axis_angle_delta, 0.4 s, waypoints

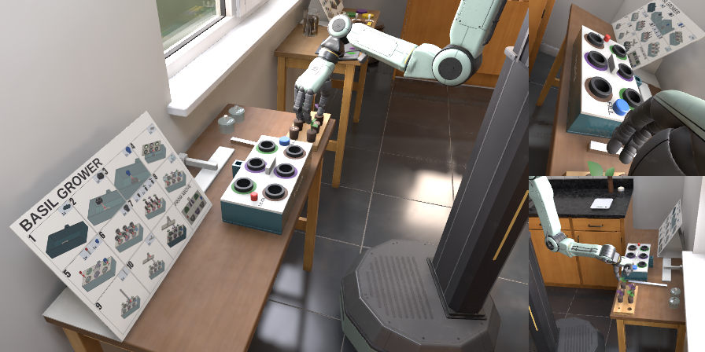R 451 -119 118, 0 0 -100, 71 70 0, 43, tips 20 25 149, 31 87 150, 8 87 150, -13 49 80. Base. Camera 539 1018 730, 5 -80 -60, -100 -5 -1

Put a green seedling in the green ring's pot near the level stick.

position: 0.0 -0.1 -6.1; rotation: -0.63 -0.59 0.51 0.1; gripper: 4.2; thumb: 0.0 0.1 0.0; index: 0.0 0.0 0.0; middle: 0.0 0.0 0.0; ring: 0.0 0.0 0.0
